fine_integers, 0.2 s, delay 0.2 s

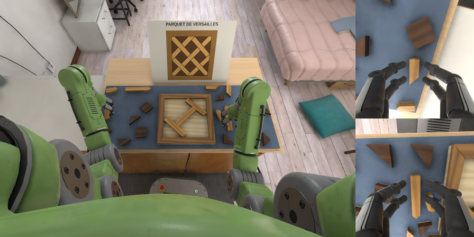R 431 -215 54, 0 0 -100, -10 99 0, 34, tips 18 -25 147, 18 25 147, -18 25 147, -18 -25 147. L 428 394 53, 0 0 -100, -27 96 0, 35, tips 18 26 147, 18 -25 147, -18 -25 147, -18 25 147. Base. Head 5 64. Camera 94 7 752, 43 4 -90, 9 -100 0
43074,-21480,5361,1588,-31351,-62,3417,1843,-2489,14666,1842,2529,14662,-1842,2533,14663,-1842,-2512,14657,42782,39398,5300,-4292,31118,-27,3489,1843,2552,14697,1842,-2538,14705,-1842,-2514,14689,-1842,2520,14654,0,0,0,950,11223

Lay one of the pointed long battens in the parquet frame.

43109,-21525,5042,1586,-31358,-71,3379,1843,-2496,14664,1842,2466,14660,-1842,2468,14660,-1842,-2493,14651,42792,39303,5329,-4289,31117,-26,3461,1843,2559,14696,1842,-2570,14702,-1842,-2544,14686,-1842,2518,14645,5,-4,0,949,11221
